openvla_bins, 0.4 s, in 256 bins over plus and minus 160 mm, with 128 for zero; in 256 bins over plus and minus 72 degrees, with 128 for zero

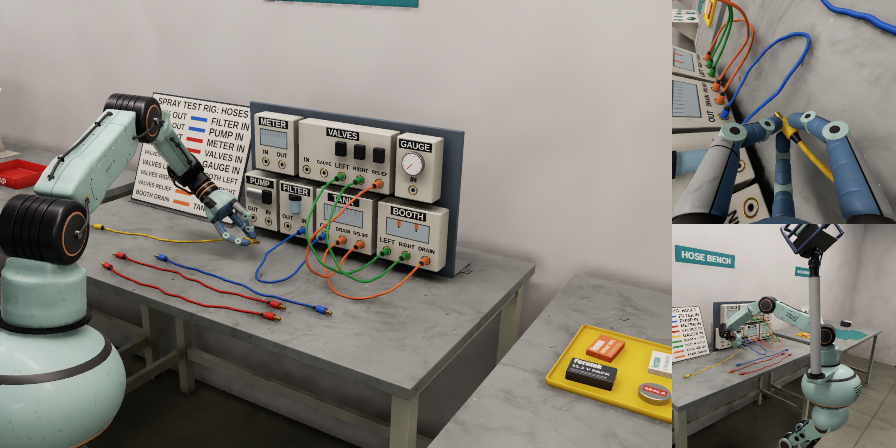R -224 35 1885, 68 72 -14, -55 63 55, 11, tips 0 -11 146, 14 6 147, -13 6 146. Base. Camera 748, 1 -94 -35

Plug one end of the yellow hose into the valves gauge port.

139 114 119 128 114 127 0 128 128 128 128 128 128 128 128 128 128 128 128
